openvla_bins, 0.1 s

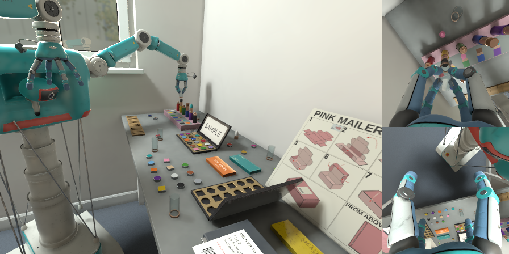R -434 -140 640, -4 94 33, 63 -23 74, 126, tips 0 -73 123, 72 0 123, 0 72 123, -72 0 123. L -66 -247 1367, -5 94 34, 67 28 -69, 20, tips 0 16 123, 16 0 123, 0 -18 123, -18 0 123. Base. Camera 402, 4 -94 -33

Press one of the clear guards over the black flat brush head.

128 128 128 128 128 128 255 128 128 128 128 128 128 128 128 128 128 128 128 128 129 129 128 128 127 11 128 128 128 128 128 128 128 128 128 128 128 128 128 128 128
